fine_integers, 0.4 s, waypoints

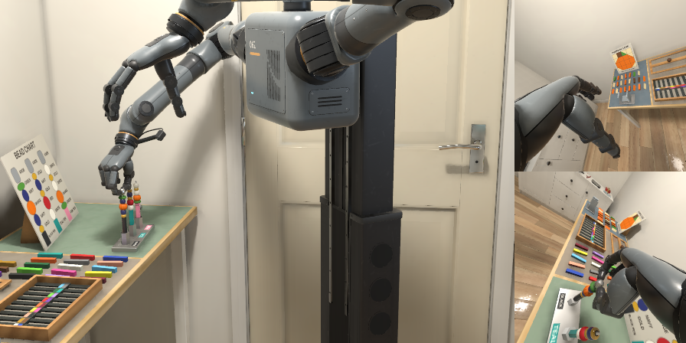R 399 -387 152, 2 5 -100, 76 64 5, 3, tips 17 32 107, 25 58 109, 6 45 64, -14 42 57. L 463 274 471, 6 -1 -100, -100 0 -6, 96, tips 17 13 122, 29 -106 123, 6 -107 125, -18 -107 121. Base. Camera 722 1416 639, -36 -90 -23, -93 38 -2
39938,-38669,15248,13209,28463,817,339,1694,3162,10675,2494,5790,10864,560,4514,6374,-1352,4246,5664,46332,27424,47120,-21948,21998,-807,9600,1686,1264,12196,2906,-10598,12349,560,-10690,12459,-1799,-10703,12099,0,0,0

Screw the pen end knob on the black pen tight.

39870,-38462,15284,16568,26472,928,37,1798,3662,10565,2503,5374,10613,560,4526,6376,-1345,4279,5613,46347,27434,47068,-21917,21970,-741,9600,1685,1264,12196,2906,-10598,12349,560,-10690,12459,-1799,-10703,12099,1,-20,0
